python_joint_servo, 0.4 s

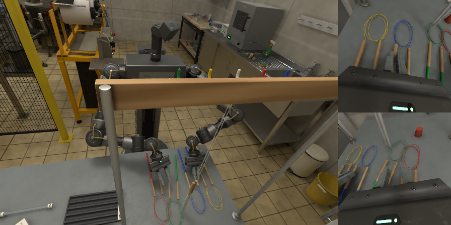R joints 44 19 -69 104 -4 -69 -117, 610 -15 78, 79 25 -56, 30 -95 0, 30. L joints 67 36 -102 109 -21 -68 -62, 593 178 29, 78 -3 -62, -5 -100 -1, 8. Torso joints 692. Base. Camera 1032 -205 922, -73 26 -63, 23 96 12
right.servo_j([0.767, 0.329, -1.207, 1.808, -0.066, -1.197, -2.038])
right.gripper.move(0.030)
left.servo_j([1.165, 0.628, -1.782, 1.911, -0.365, -1.193, -1.087])
left.gripper.move(0.008)
torso.move(0.692)
base.move(0.000, 0.000, 0.000)

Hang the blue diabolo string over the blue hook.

right.servo_j([0.787, 0.311, -1.253, 1.790, -0.013, -1.215, -2.038])
left.servo_j([1.301, 0.744, -1.656, 2.074, -0.673, -1.095, -0.944])
left.gripper.move(0.000)
torso.move(0.693)
